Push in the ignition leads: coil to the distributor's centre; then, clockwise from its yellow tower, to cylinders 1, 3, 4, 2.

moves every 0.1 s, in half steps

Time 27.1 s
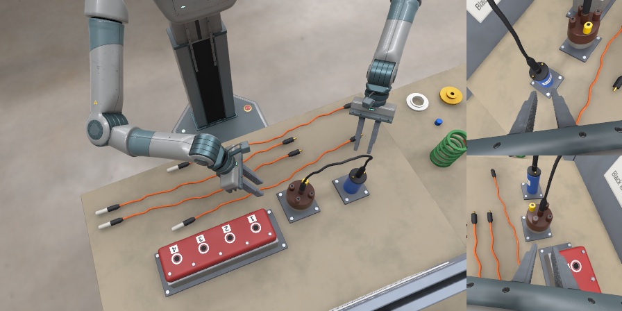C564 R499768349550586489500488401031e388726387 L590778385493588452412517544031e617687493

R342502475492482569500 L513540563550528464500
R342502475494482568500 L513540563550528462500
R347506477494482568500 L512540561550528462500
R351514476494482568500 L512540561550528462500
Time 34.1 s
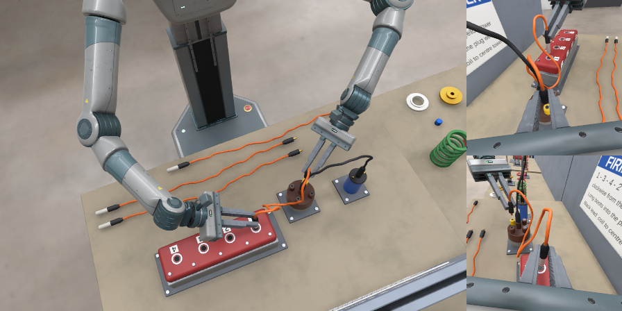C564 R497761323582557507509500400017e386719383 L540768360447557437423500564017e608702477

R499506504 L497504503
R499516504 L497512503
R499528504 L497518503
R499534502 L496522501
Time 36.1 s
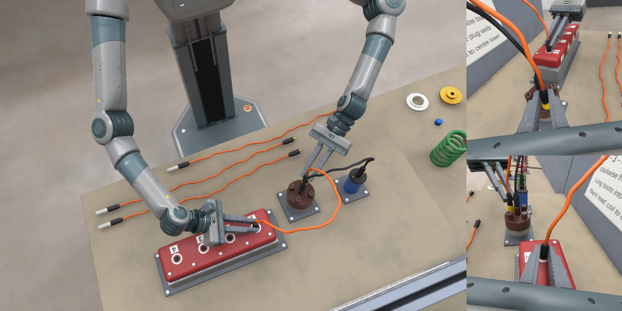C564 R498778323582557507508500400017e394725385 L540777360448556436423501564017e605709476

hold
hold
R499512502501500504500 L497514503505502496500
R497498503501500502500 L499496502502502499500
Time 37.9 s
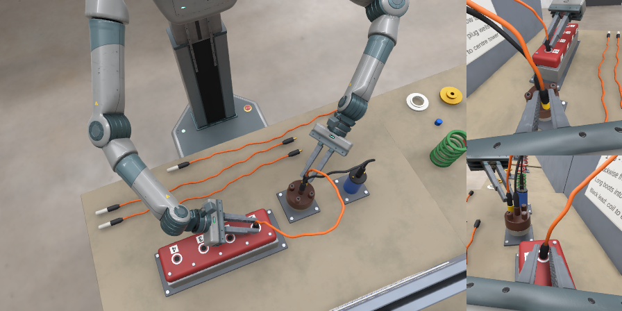C564 R498778323582557507508500400027e391725386 L540776360447557437423500564027e606708477

hold
hold
R496498501 L499500504
R491492498 L502492508
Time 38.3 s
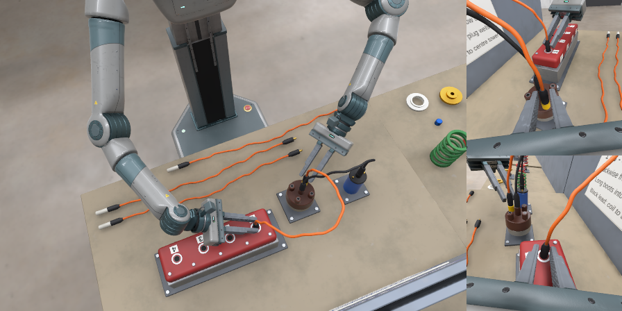C564 R497778323582557507508500400024e391725386 L539776360447557437423500564024e605708477

R479482498 L508484514
R462468498 L517474524
R440458500501498502500 L527466538499500498500
R415454508498498509500 L534460551503502495500
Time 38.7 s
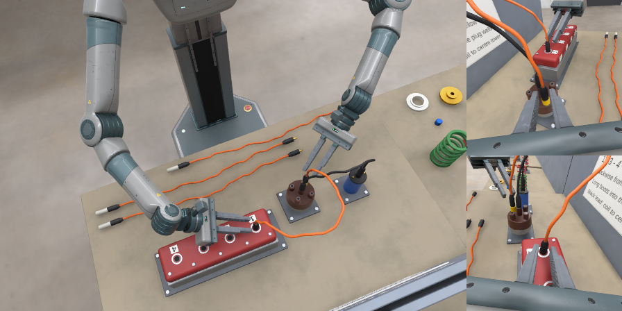C564 R491773322581558507509500400024e386724386 L543772364448558437423501564024e608705480

R392458521496496518500 L535464559507504488500
R375474544494496531500 L529476562515508479500
R365490568491494542507 L519492563521510470507
R363510591489492551500 L507510556527512462500
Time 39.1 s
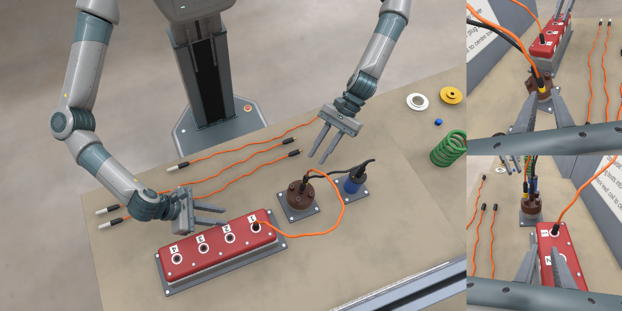C564 R471769330569572505511497401031e367717387 L548769374453569445427504568031e613697486

R362520604488492555500 L498526552532514456500
R363528612489492557500 L490536546534514451500
R363530612489492559500 L487542543536514449500e473476410
R363532612489492559500 L484546542538514448500
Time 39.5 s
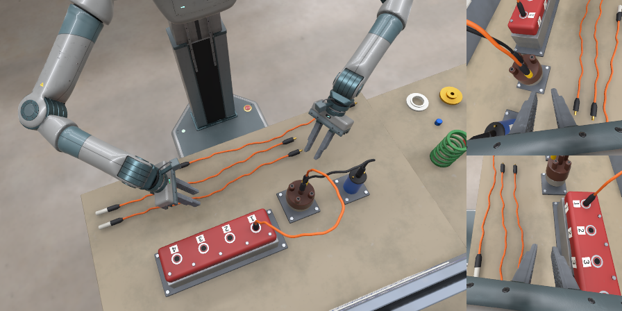C564 R448774347542591502516494402031e349708391 L546775382471588463434509575031e612692477

R359534600489492559500 L484546540538516448500
R357536576489492559500 L482546542538516448500
R353540546490492561500 L482546542535516447500
R347548508488492561500 L482546542535516447500
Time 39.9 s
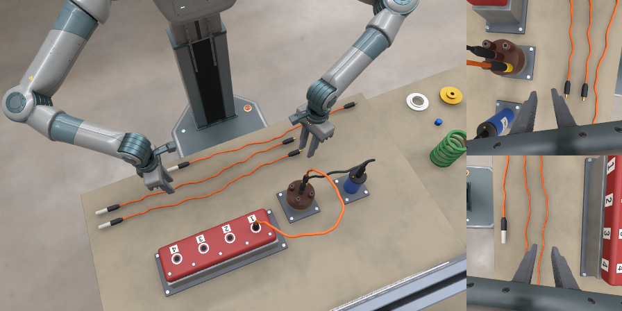C564 R428779359515599497522494403031e340703395 L543783388492598482443511582031e603691460

R343552480488492561500 L482546542535516447500
R341556462488492561500 L482546542536516449500
R340556454488492561500 L480546543536516449500
R341556448488492561500 L480544543536516449500
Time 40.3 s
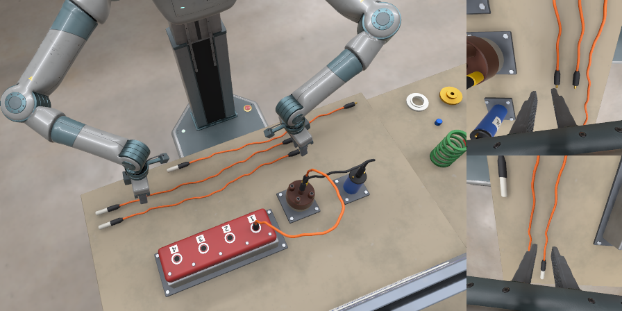C564 R402788354481598490528495404031e339703395 L540791394521598502454508589031e589693442

R348554444487492559500 L482542540534514451500
R363550444488492555500 L483538538532514456500
R384542448490494546500 L488532530525512462500
R417530460493494535500 L490522523519508472500
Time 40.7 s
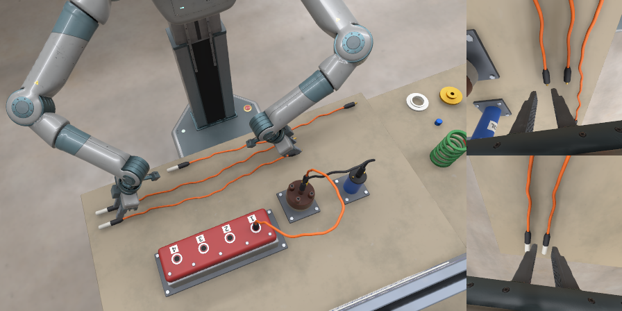C564 R376798343451585482533499406031e341705395 L537798400548586517464502593031e571699429

R449518472494496524500 L494514516512506482500
R475508486
L500502506503502495500
hold
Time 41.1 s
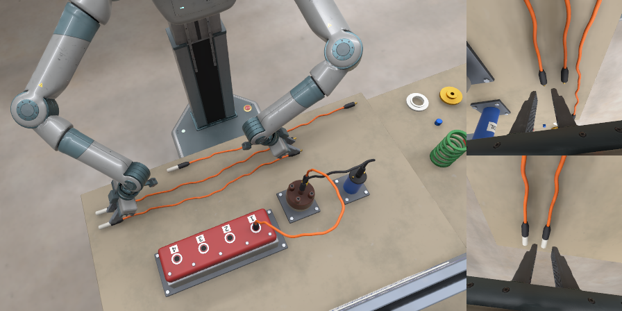C564 R371800341445581480534500406031e343707394 L537800402553582519466500594031e564702427

hold
hold
hold
hold
R505496503 L505498503
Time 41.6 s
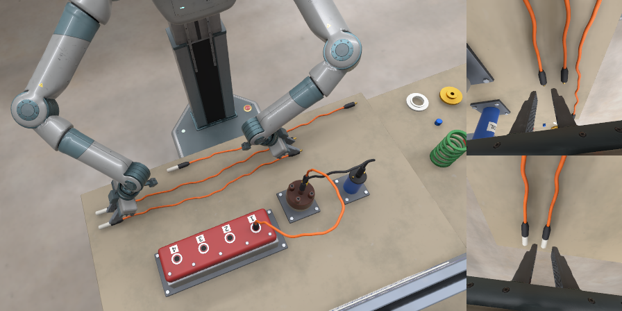C564 R371800341444581480534500406031e344707394 L536800402554582520466500594031e564702426

hold
hold
L502500501
hold
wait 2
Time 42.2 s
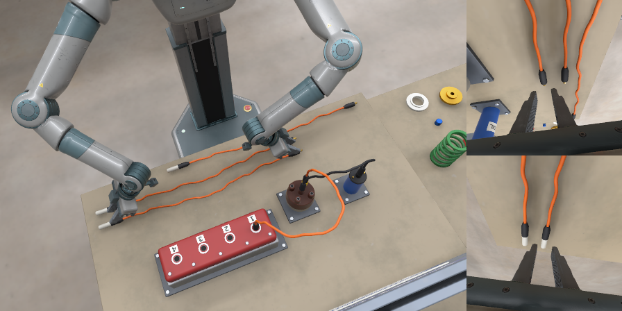C564 R372800341444581480534500406031e344707394 L537800402554582520466500594031e564702426

R501506502 L501506504
R501518502 L499518504
R501536502499500498500 L499536502499500502500
R501550502499502498500 L497552503
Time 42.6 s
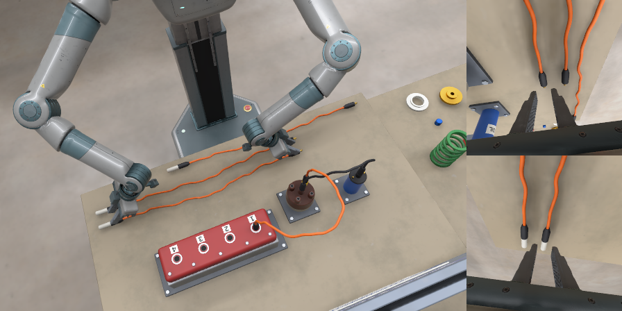C564 R372803341445581480534500406031e345709394 L537802402554582520466500594031e563704427

R498556501 L499558502
R499554502 L499554502
R501540502 L501542502
R501526502 L501528504
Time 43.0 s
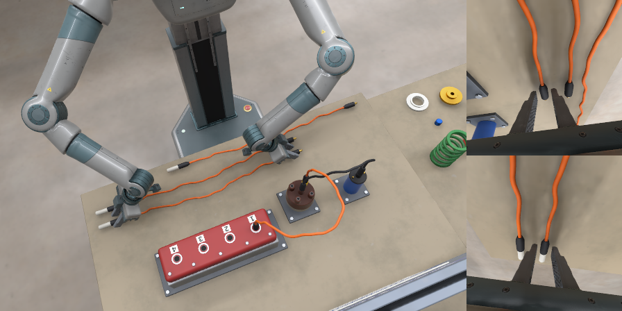C564 R371812340445581481533500406031e348713394 L537812402553582520465500594031e560709428

hold
hold
hold
R501498504500500500469 L501500502498500501469
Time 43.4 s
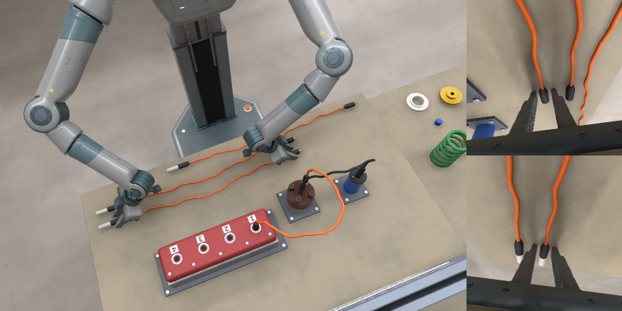C564 R371814340445581480533500406031e348714395 L537813402553582519466500594031e560710428

hold
hold
hold
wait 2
R501488502499500498500 L501488502
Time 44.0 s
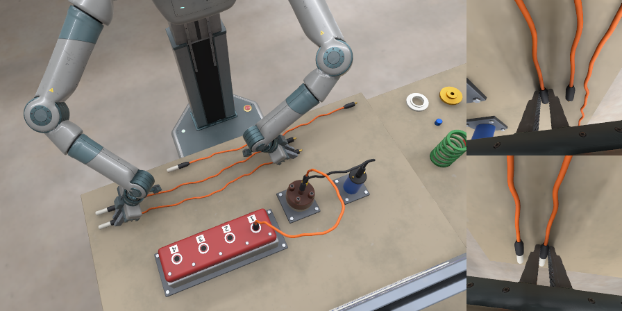C564 R371814341445581481533500406017e348714395 L537814402553583519466501594017e560710428

R502474501 L501476502501500502500
R506448498497504490500 L502450499496500509500
R514424496497508482500 L502428499493500521500
R529398492495516468500 L504406493489500534500
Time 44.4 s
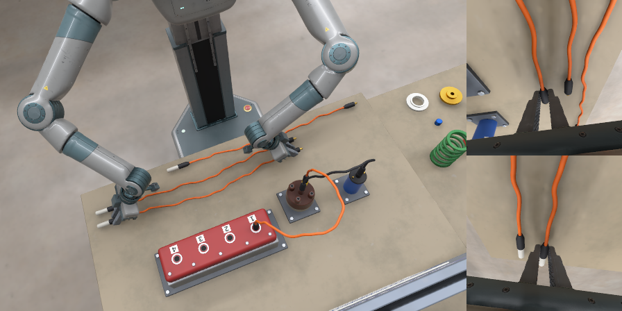C564 R372809340447583480532498405017e344710395 L536809402551584518466501594017e565706429

R548382487492522456500 L505396488484500548500e621414550
R569374481492528446500 L509392481481500559500
R586370475490530439500 L512394476477500566500
R596370472489532435500 L514396474475498569500
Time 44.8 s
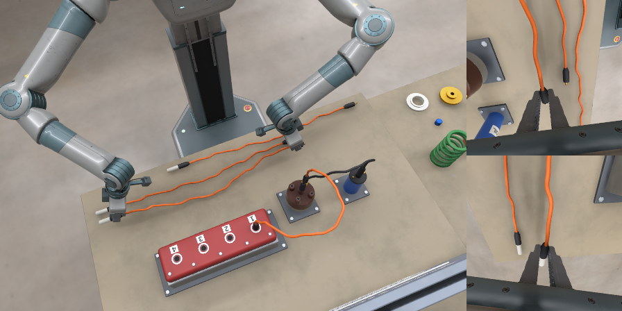C564 R380790337467593482518488402017e335700397 L537792399526596510466500594017e587692440

R600370471489532435500 L513396472476498571500
R600374471489532435500 L514398469476500571500
R602382470489532435500 L516400467473500569500
R609402468488532433500 L519412462473500569500
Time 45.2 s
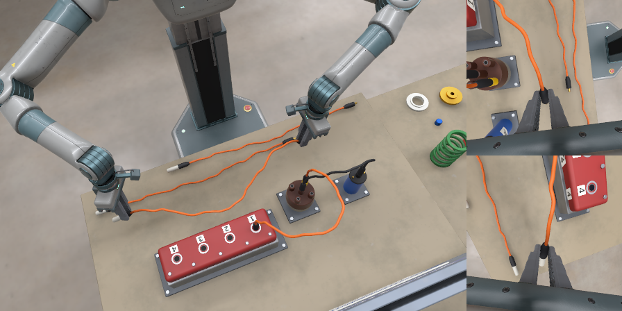C564 R398767332503598478490479403017e330693399 L540774394482598495466499594017e605686460

R617424466488532433500e493498506 L522428452473500569500
R627450465488532433500 L528450436474500571500
R633470464488532433500 L533466423473498569500
R639484462488532433500 L540482404472498566500
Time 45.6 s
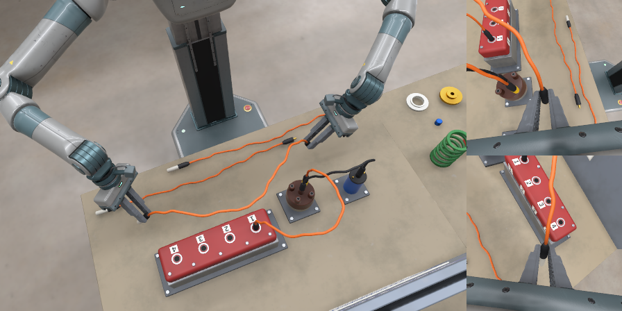C564 R419757326534589468465481408017e329694400 L543764384445582482467498594017e611691474

R637492461489532435500 L544490388474498559500
R624496460489532437500 L546496378481498545500
R611502459488530441500 L538500374486498531500
R594510458489524451500 L515506386492498517500
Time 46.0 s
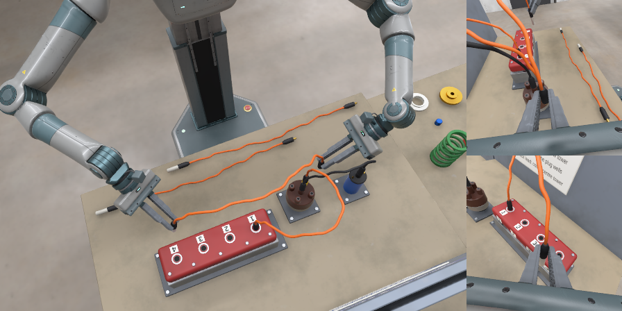C564 R440757318555570455443492418017e335705401 L552763364425560474466499594017e602703466

R581516455491518461500 L489512406496500507500
R568518454493512475500 L465516433
R559518459e562540477 L453518457
R545514467498504494500 L456516475
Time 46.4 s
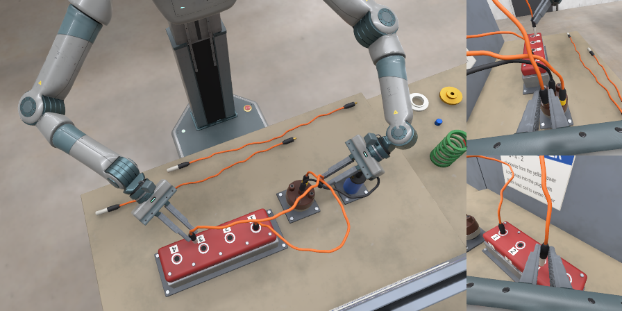C564 R451759311563558449437500423017e343716400 L549766352423557472466499594017e592706452

R532508479 L468512488
R518504489 L478506496
L490502501
R502498501498500501500
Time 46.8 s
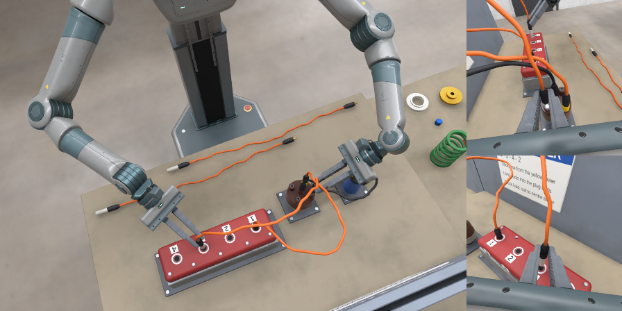C564 R456761307563557448436501423017e348717397 L544768349423557472466499594017e590707450

R501498502
hold
hold
hold
